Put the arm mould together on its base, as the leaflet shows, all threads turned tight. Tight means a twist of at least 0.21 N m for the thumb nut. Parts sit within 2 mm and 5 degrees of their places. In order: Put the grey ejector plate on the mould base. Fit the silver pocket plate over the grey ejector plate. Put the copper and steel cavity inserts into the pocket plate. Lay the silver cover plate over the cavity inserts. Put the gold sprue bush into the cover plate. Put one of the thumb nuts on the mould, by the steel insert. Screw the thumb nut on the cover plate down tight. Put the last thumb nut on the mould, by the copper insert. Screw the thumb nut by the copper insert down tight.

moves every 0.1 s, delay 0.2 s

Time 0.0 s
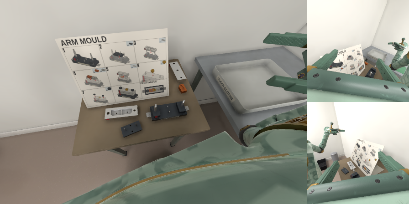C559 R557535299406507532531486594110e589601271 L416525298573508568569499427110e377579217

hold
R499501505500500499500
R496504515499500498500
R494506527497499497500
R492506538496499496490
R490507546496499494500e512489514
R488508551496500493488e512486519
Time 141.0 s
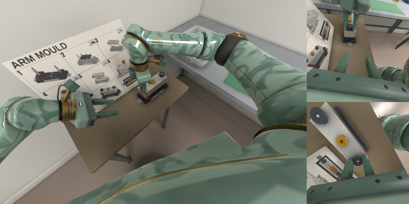C559 R486600329502600500521500402025e556552327 L457592299569561539550500413045e377577223

R500500500500533501500
R500500500500513501500
hold
R500500500500500500500
hold
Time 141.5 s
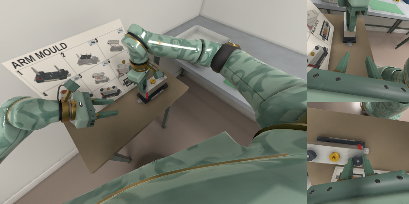C559 R486600329502600500452501412025e555557326 L457592299569561539550500413045e377577223

R500500500500496500510
R500500500500477500500
R500500500500456500500e502491502
R500499499500445500500
R500499499500443500500
R500499499500444500500
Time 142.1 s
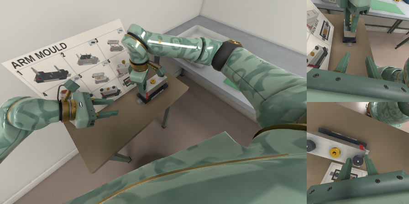C559 R485601329502600500482500402035e556555326 L457592299569561539550500413045e377577222

R501499499500443500500
R501499499500443500500
R501499500500443500500
R500499500500444500500
R500500499500442500500
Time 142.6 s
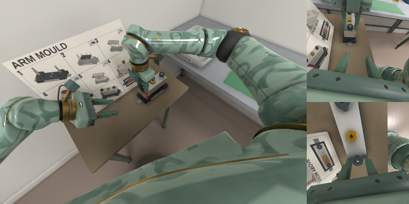C559 R485601329502600500575499434035e556547328 L457593299569561539550500413045e377577223

R500499499500442500500
R500499499500442500500
R501499500500443500500
R501500499500444500500
R501499500499443500500
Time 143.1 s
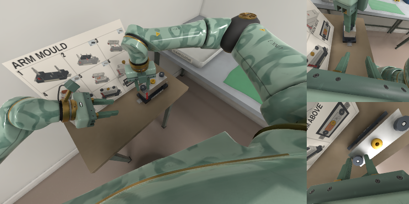C559 R485600330502600501595498530035e556539329 L457593299569561539550500413045e377577223

R500499500499442500500
R500499500500443500500
R500500499500443500500
R501499500500443500500
R501499500500443500500
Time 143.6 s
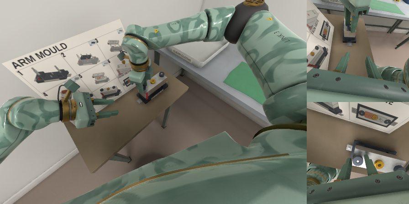C559 R485600330502600501524499597035e555532329 L457593299569561539550500413045e377577222

R500499500500443501500
R500500500500443500500
R500500499500443500500
R500499500500443500500
R500499500500444500500
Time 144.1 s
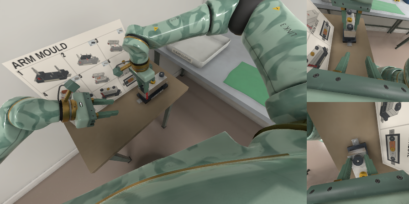C559 R485600330501600502429500571035e554526329 L457593299569561539550500413045e377577223

R500499500500444500500
R500500499500443500500
R500499499500446500500
R500499500500465499500
hold
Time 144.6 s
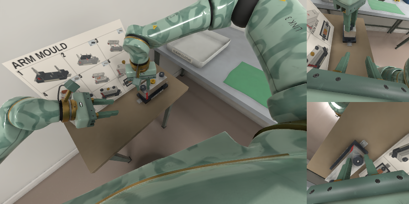C559 R485600330501600502403501476035e553522328 L457593299569561539550500413045e377577223

R500500500500498500500
hold
hold
R500499499500522500482
R501499499500544500500
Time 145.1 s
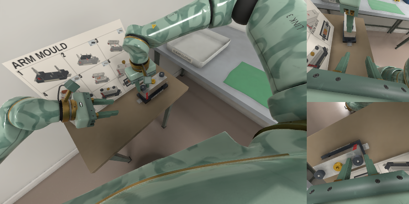C559 R485600330501600501415501447035e552521328 L457593299569561539550500413045e377577223

R501499500500555500500
R501499499500556500500
R501499499500556500500e503513502
R501499499500555500500
R501499499500555500500
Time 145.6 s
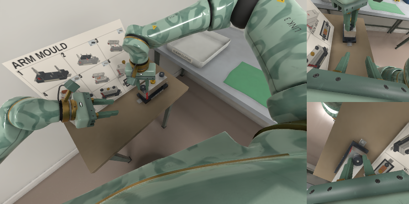C559 R485600330501600502401501514026e553523328 L457593299569561539550500413045e377577222

R501499499500556500500
R501499499500555500500
R501499499500555500500
R501499499500556500500
R500499499500555500500
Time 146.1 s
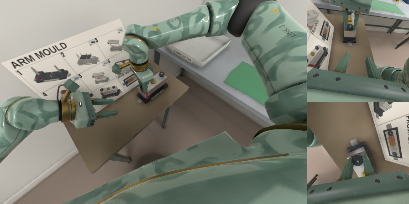C559 R486600330502600501458500591026e555529329 L457592299569561539550500413045e377577222

R500499499500555500500
R500499499500556500500
R500499499500555500500
R500499499500556500500
R500499499500555500500
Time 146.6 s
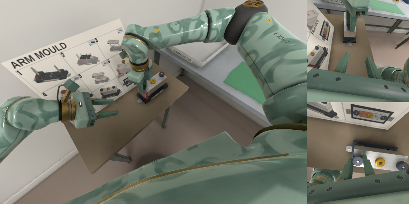C559 R486600329502600501553498585026e555534329 L457592299569561539550500413045e377577222

R500499499500556500500
R500499500500555500500
R500499500501556500500
R500500500501555500500
R500500500500554500500
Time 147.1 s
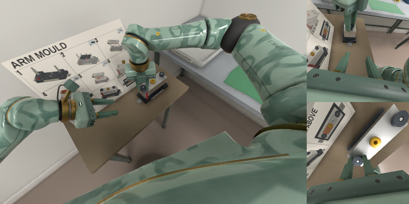C559 R486600329502600500600498501026e556541329 L457592299569561539550500413045e377577222

R500500500500548500500
R500500499500543500500
R499500499500539500500
R500500500500538500500
R500500500500537500500
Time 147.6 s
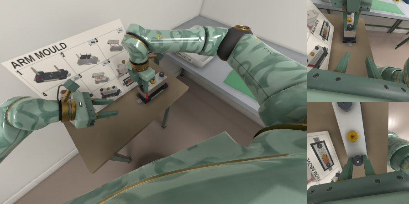C559 R486600329502600500565499424028e556547328 L457592299569561539550500413045e376577223

R500500500500535500500
R500500500500522500500
hold
R500500500500503500500
hold
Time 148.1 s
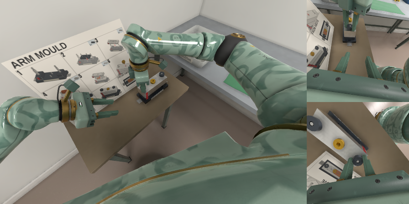C559 R486600329502600500513500401027e556551327 L457592299569561539550500413045e377577223

R500500500500502500511
hold
hold
hold
R500498499
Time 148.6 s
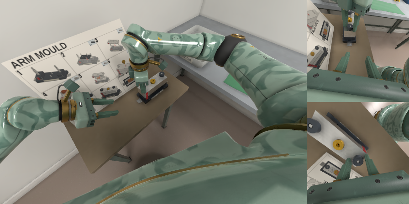C559 R486600329502600500510500401037e556552327 L457592299569561539550500413045e377577222

R500492500
R500485500
R502479498502500501500
R504477495503500503505e506493500
R508477491506500505500
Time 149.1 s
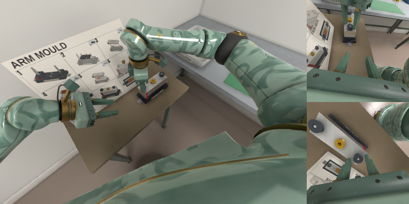C559 R485596329502600500510500400037e556550327 L457592299569561539550500413045e377577222

R511480487508500507513
R514484483510500509500
R515487482511500510505
R514489484511500510500
R512490487509500508500
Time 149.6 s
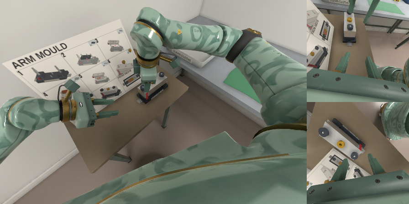C559 R490587324490598514509515402061e564548327 L457593299569561539550500413045e377577222

R508490491506500505500
R505491494503500503500
R503494497
hold
hold
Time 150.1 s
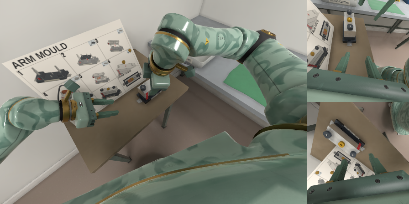C559 R495582319479594526507528404060e572548325 L457593299569561539550500413045e377577223

hold
hold
hold
hold
hold
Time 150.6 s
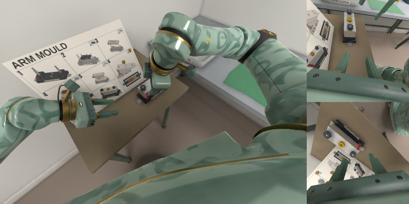C559 R495582318479594526507528404060e572548325 L457593299569561539550500413045e377577223

hold
hold
hold
hold
hold
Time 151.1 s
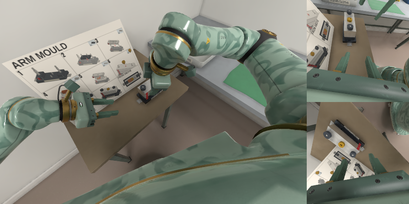C559 R495582318479594526507528404060e572548325 L457593299569561539550500413045e377577223

done
